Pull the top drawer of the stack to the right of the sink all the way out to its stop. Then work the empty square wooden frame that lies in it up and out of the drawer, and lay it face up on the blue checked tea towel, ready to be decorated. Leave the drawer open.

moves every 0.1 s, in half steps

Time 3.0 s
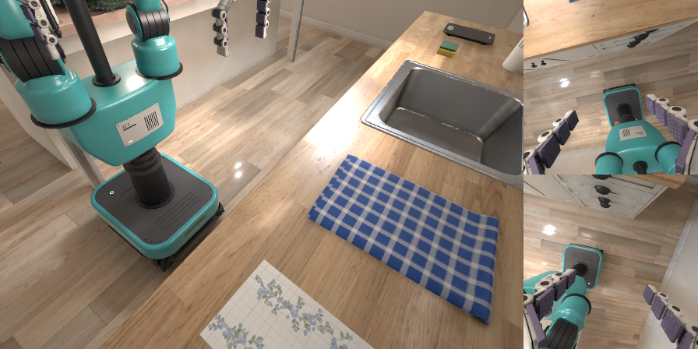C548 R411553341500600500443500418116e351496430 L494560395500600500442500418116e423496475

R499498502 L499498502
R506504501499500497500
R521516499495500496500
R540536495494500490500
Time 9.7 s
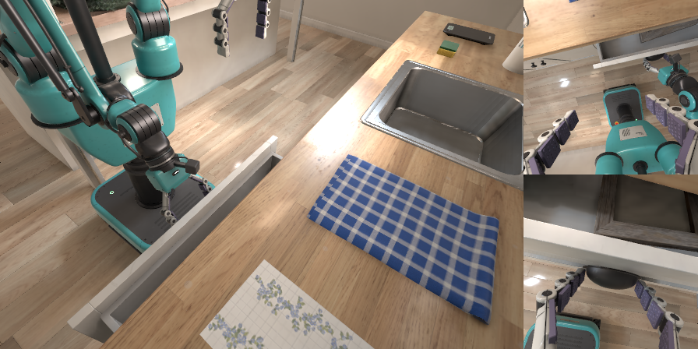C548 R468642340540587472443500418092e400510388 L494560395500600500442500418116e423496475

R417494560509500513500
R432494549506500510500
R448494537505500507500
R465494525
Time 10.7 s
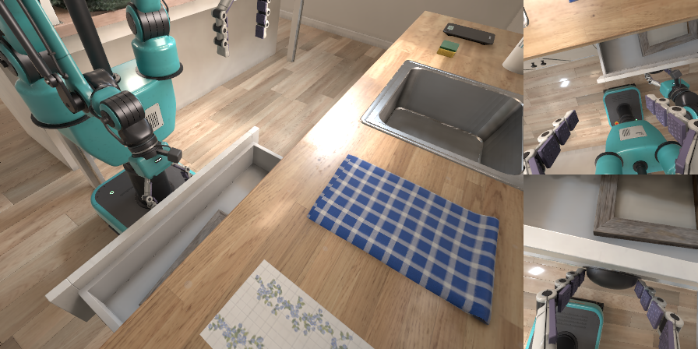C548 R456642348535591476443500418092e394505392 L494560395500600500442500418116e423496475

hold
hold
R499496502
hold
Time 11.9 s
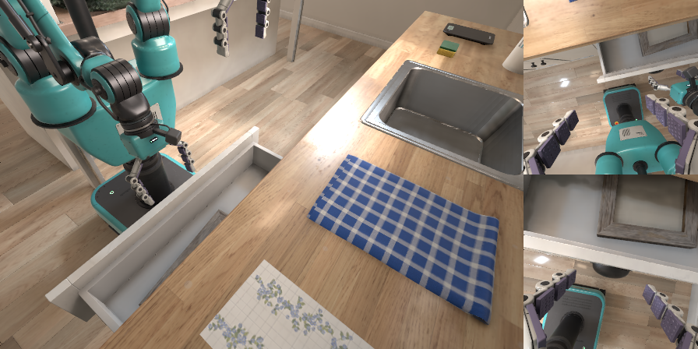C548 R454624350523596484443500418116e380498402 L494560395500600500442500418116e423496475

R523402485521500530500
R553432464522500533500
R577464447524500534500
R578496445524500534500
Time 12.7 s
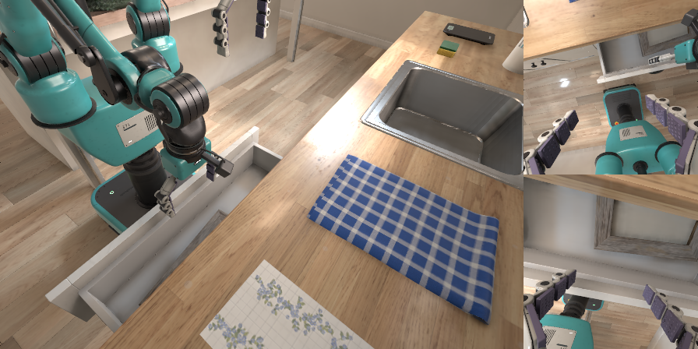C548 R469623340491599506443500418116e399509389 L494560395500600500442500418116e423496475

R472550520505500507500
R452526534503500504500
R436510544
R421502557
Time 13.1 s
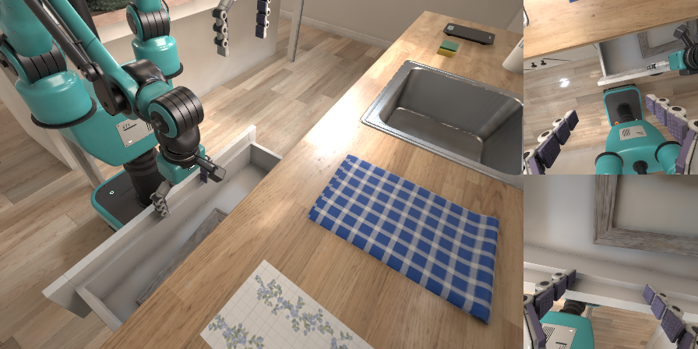C548 R462628344489599508443500418116e400509388 L494560395500600500442500418116e423496475

R401500570
R391498578
R384498583
R381498584
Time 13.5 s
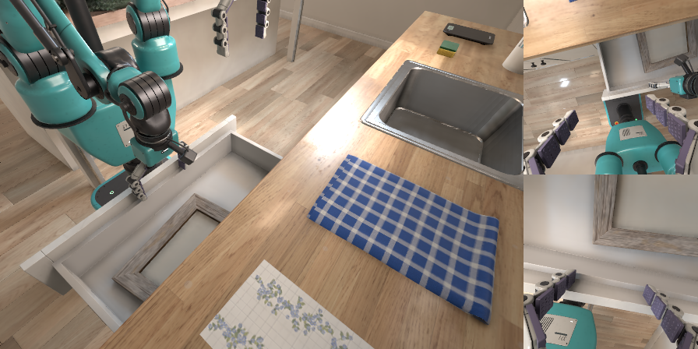C548 R446628356489599508443500418116e390503395 L494560395500600500442500418116e423496475

R381498584
R381498584
R381496584
R387496581
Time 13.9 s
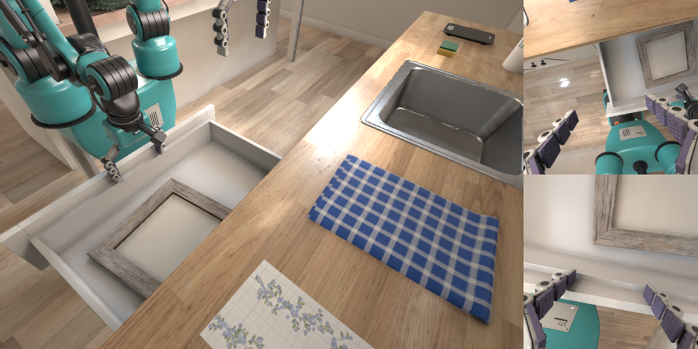C548 R427628369489599508443500418116e378497404 L494560395500600500442500418116e423496475

R398498572
R417498560
R438498545
R455498533
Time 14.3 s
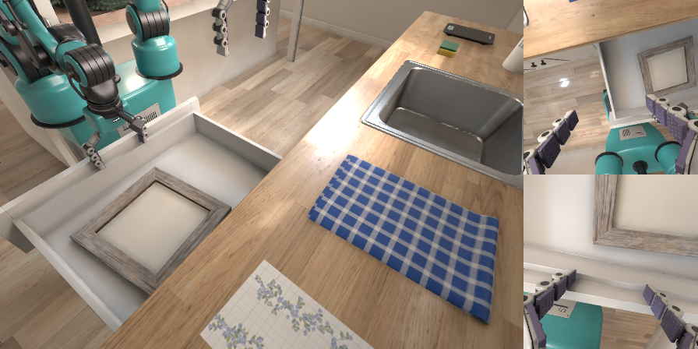C548 R414628378489599508443500418116e367495411 L494560395500600500442500418116e423496475

R463498526
R468498524
R469498523
R475498519
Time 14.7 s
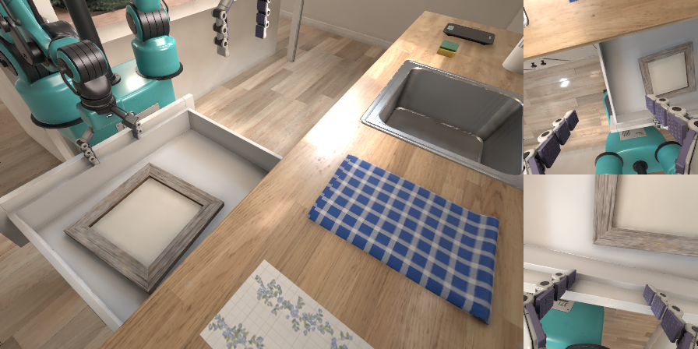C548 R410628381489599508443500418116e362494415 L494560395500600500442500418116e423496475

hold
hold
hold
hold
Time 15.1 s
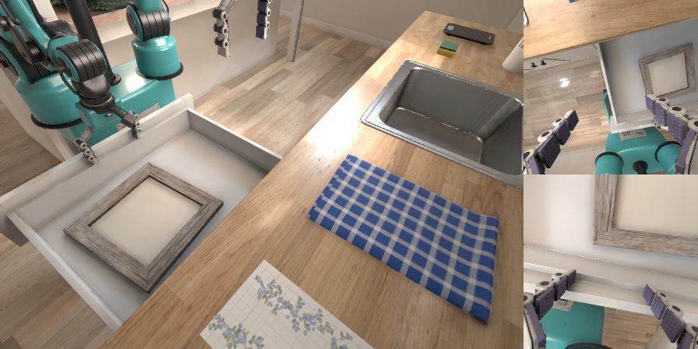C548 R410628381489599508443500418116e361494416 L495560395500600500442500418116e423496475

R500494500501500503490 L487506498497500496460
R512490488500500500490 L478520489495498493460
R523488462497498496490 L461540479493498488460
R533490432493498488500 L451558469490496484463
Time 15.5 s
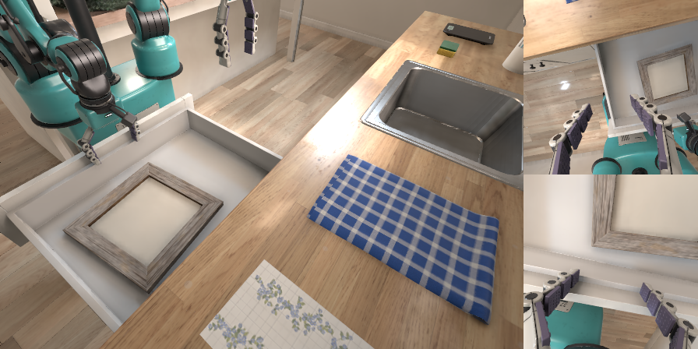C548 R410628380489599508443500418108e362494415 L492563393503600498443500418076e421496477

R533496400487496480460 L437574460487496480500
R525502381482496473460 L429584454485494477500
R519502371479496470466 L421590452483494476500
R515504365478494467500 L416592452483494476500
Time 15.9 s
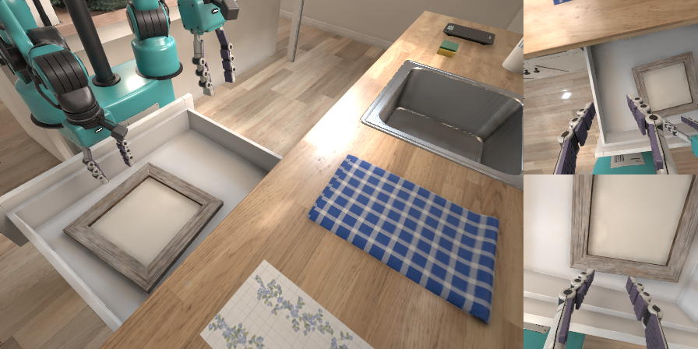C548 R416628360504600499445502417062e365495411 L480578385517598490446501416062e416495481

R516504363476494468500 L416592452483494476500
R517504361476494468500 L417594451483494476500
R515502360476496468500 L421594452483494476500
R514502362476496466500 L422596455485494477500
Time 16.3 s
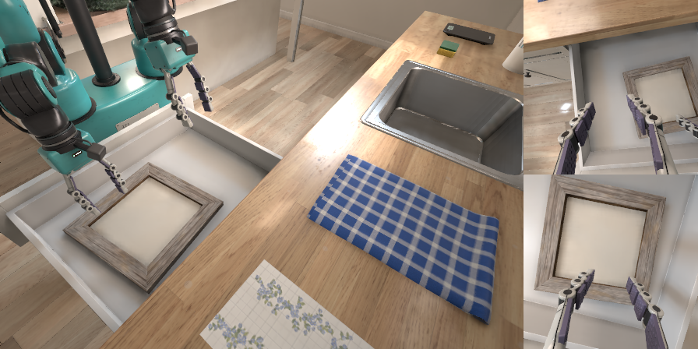C548 R419629338522597488448502415062e369496403 L467594377531593483449501414062e414495480

R514502371477496469500 L429598459486496482500
R512502384480496472500 L433602463489498486500
R510500407484496479500 L442608467493498492500
R507498430486498482500 L451610474495500496500
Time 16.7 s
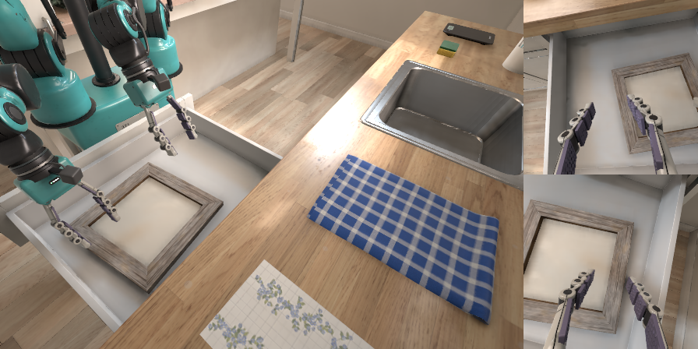C548 R421630320536591480450501413062e371499392 L457611370539589478450500413062e415497469

R505498458 L457606479
L461598483
L469580487
L478562491
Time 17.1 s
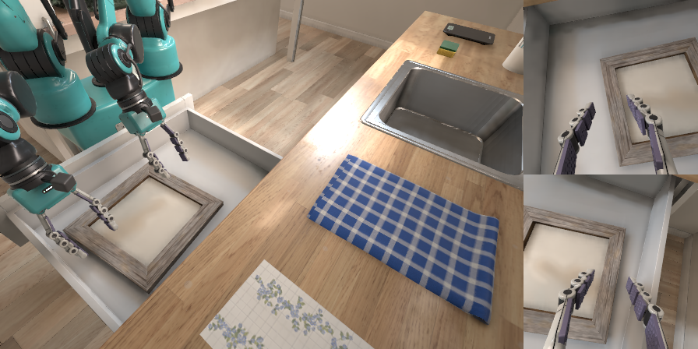C548 R421630316539589478450500413062e372500388 L451627367540589477450500413062e416502454

R499496502 L487536496
L494518499
hold
hold
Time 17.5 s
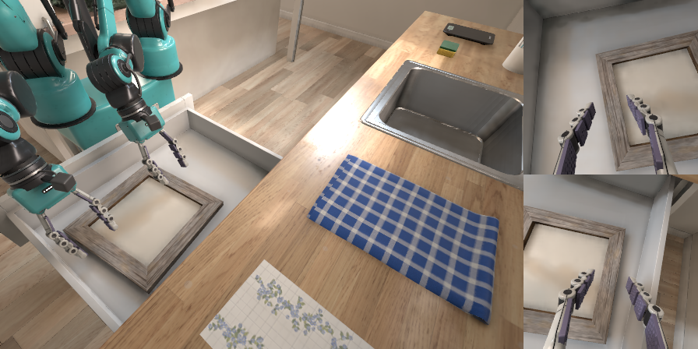C548 R421630316539589478450500413062e372500388 L450631366539589477450500413062e416504449

hold
L499496502
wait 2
L498494504
hold
L498494504
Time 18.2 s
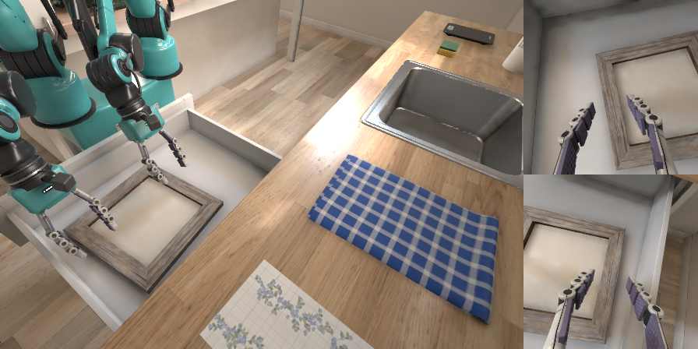C548 R421630316539589478450500413062e372500388 L450630367539589477450500413062e416504450

hold
hold
R499510502 L501508503
R499522502 L501522503
R499538502 L500538500
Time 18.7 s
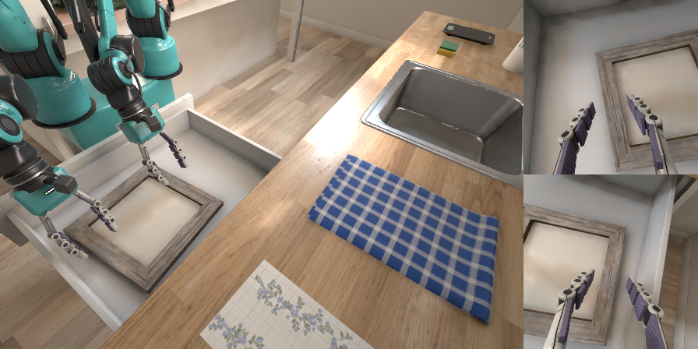C548 R421632316540589478450500413062e372501387 L450632367539589477450500413062e416504449

R500544500 L500546500
R499542502 L500542500
R499534502 L500534500
R498526504 L501526503
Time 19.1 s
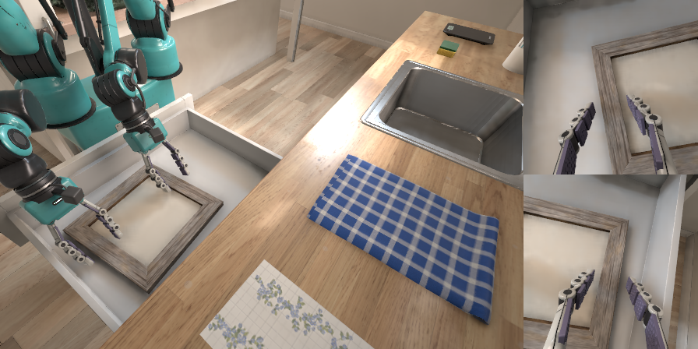C548 R421639316540589477450500413062e375504379 L450639366539589477450500413062e417508442

R498520504 L501520503
R499512502 L499512502
L499506502
hold
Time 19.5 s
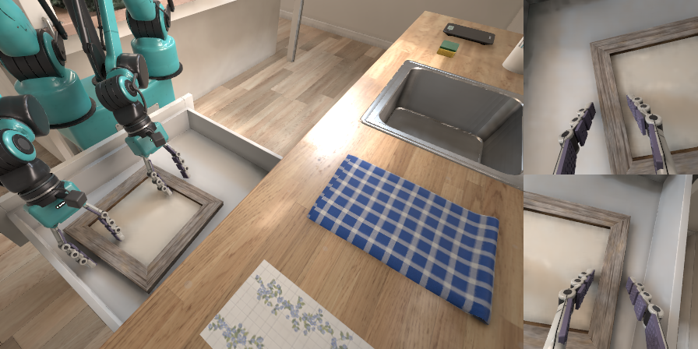C548 R421642316540589478450500413062e377506376 L450642366539589477450500413062e417510440

hold
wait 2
R501496503500500500460 L499498502500500500460
R501496503500500500460 L499496502500500500460
R501496503500500500460 L499496502500500500460
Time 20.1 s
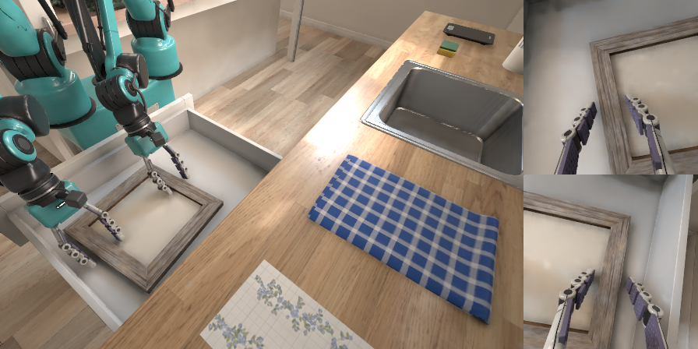C548 R421642316540589478450501413057e377506376 L450641366539589477450499413048e417510440

L501498503500500500460
R498500499497500501460 L502500501501500498463
R501500503497500501490
R501498503500500500490 L500498500
R501484503500500500490 L502484501
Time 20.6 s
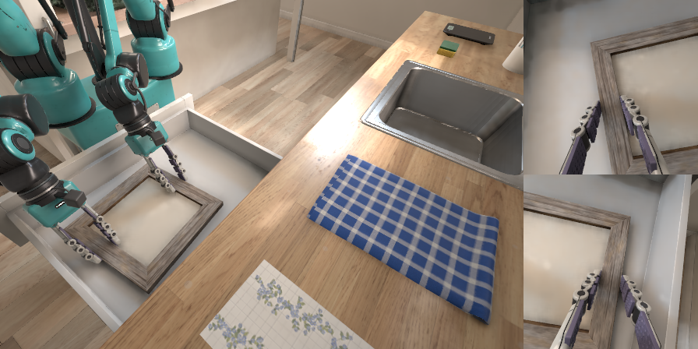C548 R421641316540589478450500413037e377506376 L450641367539589477450500413038e417510440

R501466503 L502466501
R501450503 L499450502
R499444506 L498446504
R498456504 L498458504
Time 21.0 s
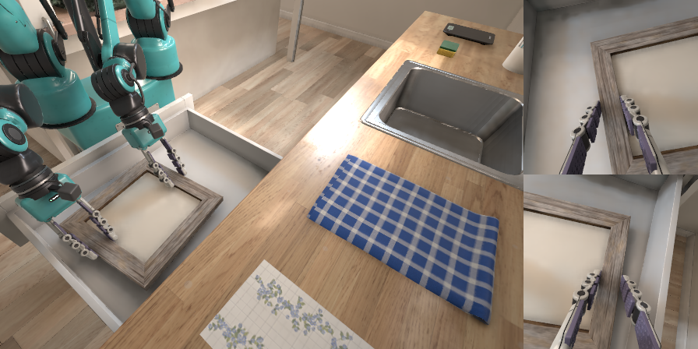C548 R421635316539589478450501413037e374503382 L450635367539589477450500413038e417507445

hold
hold
hold
R500494504 L499496502500500500500
hold
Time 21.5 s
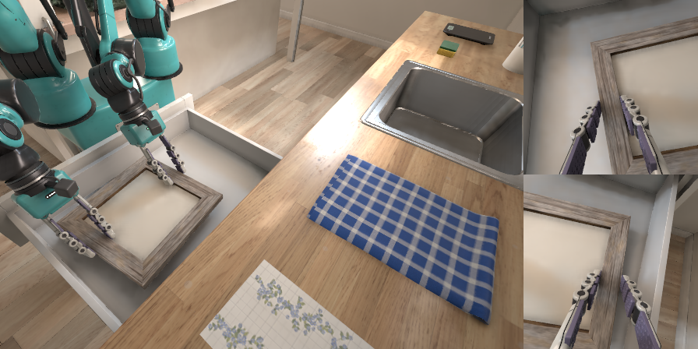C548 R421633316540589478450501413037e373501385 L450633366539589477450500413038e416505447

hold
R501478503 L502478501
R502458501 L503458499
R502426501498502499500 L505426498
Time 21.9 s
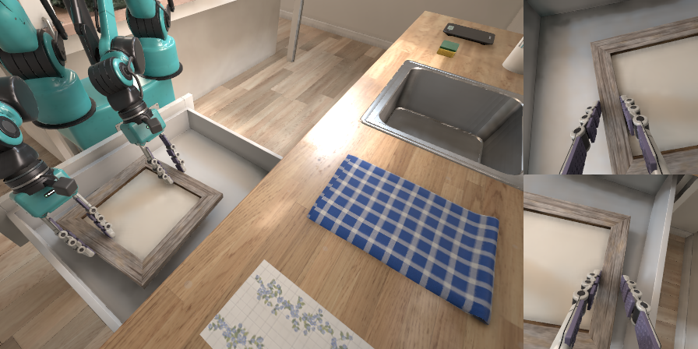C548 R421631316539589478450501413037e372500387 L450631366539589477450500413038e416504449

R504400502 L505402498500502500500
R504376502 L508378497
R506362501498502499500 L511364496498502499500
R513356500498504499500 L521356494499504497500
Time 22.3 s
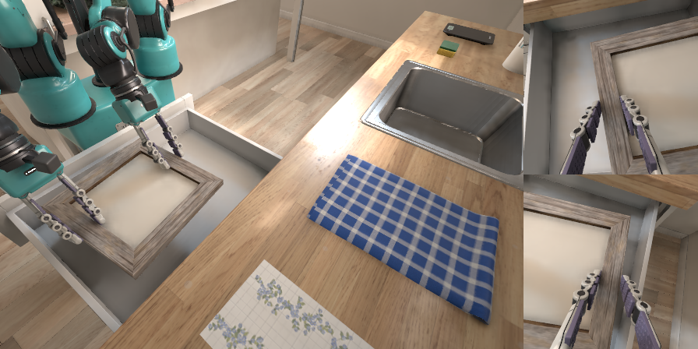C548 R422614315539589478449501414037e366496403 L451614365538590477449500414038e415499462

R528358498496504498500 L535360493
R558378495 L564380491497504496500
R590404493495502496500 L595406488495502496500
R618438491494502495500 L622440486496502494500
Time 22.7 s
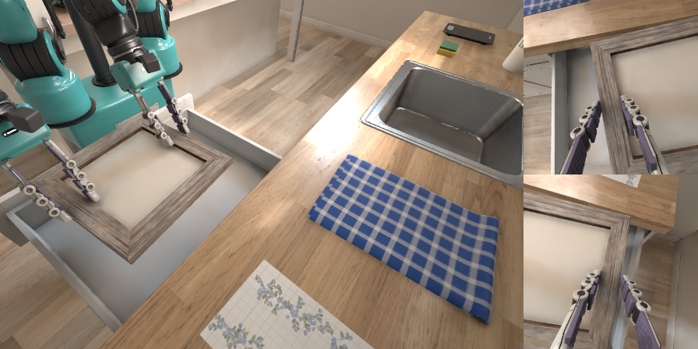C548 R429595315539589476447501415037e361494414 L460595364539589476447500415038e415496473

R634466490495502493500 L636466486495502493500
R641482489495502493500 L644482488
R643488490495500493500 L646488489495500493500
R645490491495500493500 L646490489495500493500
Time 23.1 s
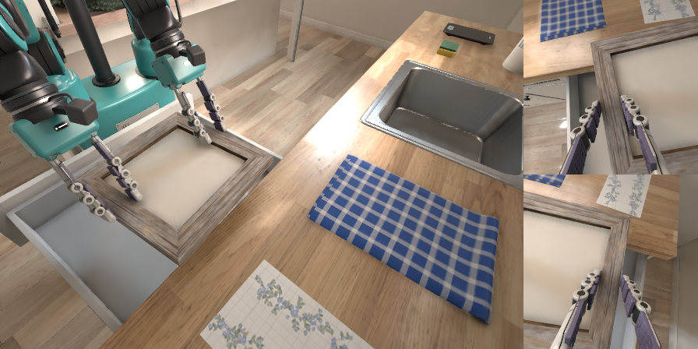C548 R451591312541588474446500416037e367495407 L482591361541587474446500416038e419497469

R645490491495502493500 L648490490495500493500
R645492491495502493500 L648490488495502493500
R645492491495502493500 L648492488496500494500
R645492491495502493500 L648492490496500494500
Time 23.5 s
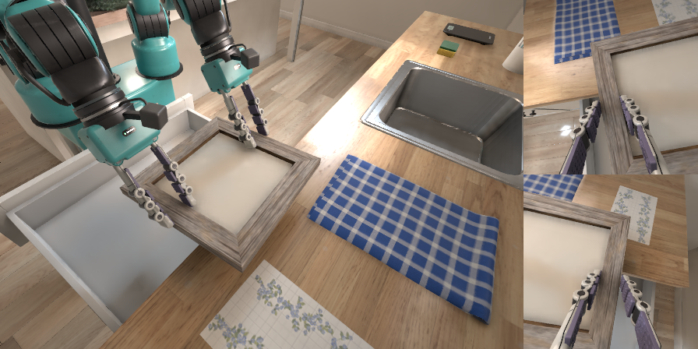C548 R474590310543586472445500416037e377498399 L506590359543586471445500417038e427500462

R645492491495500493500 L648492490496500494500
R645492491495500493500 L646492489495500493500
R645492491495502493500 L646492489495500493500
R643490490495502493500 L647492487495500493500
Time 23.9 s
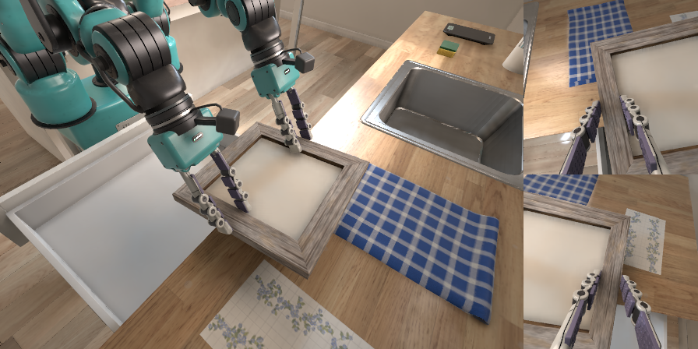C548 R497590308545584470445500417037e390504392 L529589356545584469444500417038e437505456

R643490490495502493500 L647492487495502493500
R643492490495502493500 L647492487
R643492490495502493500 L646492489496500494500
R643492490495502493500 L646492489496500494500
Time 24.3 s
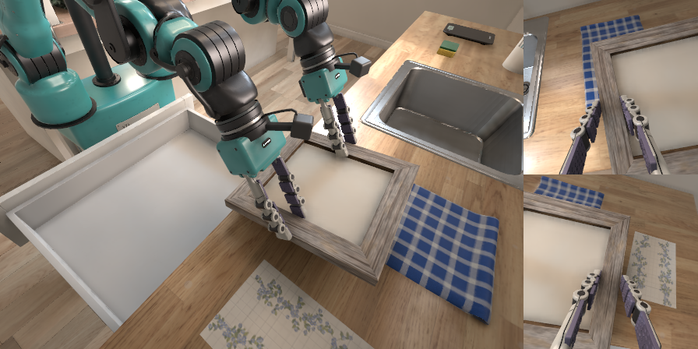C548 R520589306547582468443500418037e404513386 L553589354547582467443500418038e450514450

R641494489495502493500 L644494488495500493500
R634500490495502493500 L637500489495500493500
R625508490495502493500 L628508489496500494500
R606520492 L607520490
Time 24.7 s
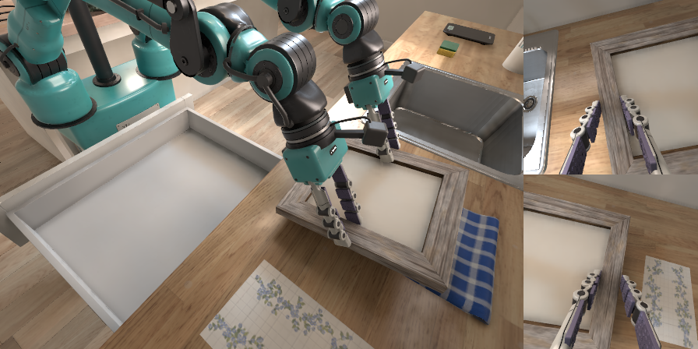C548 R543589304549580466443500418037e419528381 L576589352549580465443500418038e463528444

R586528493 L586528493
R558530495497500496500 L558530495
R535528497 L535528497
R516524499 L516526499
